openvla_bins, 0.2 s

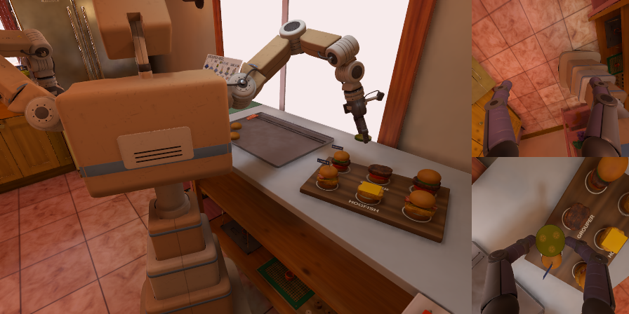R 450 -76 947, 38 83 41, -14 49 -86, 47, tips 0 -32 145, 0 31 146. L -686 -136 1062, 5 87 48, 97 -17 20, 126, tips 0 75 146, 0 -74 147. Base. Camera 572, -5 -87 -49

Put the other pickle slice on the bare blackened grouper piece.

145 155 108 129 146 138 65 128 128 128 128 128 128 128 128 128 128 128 128 255 128 128 128 128 128 128 128 128 128
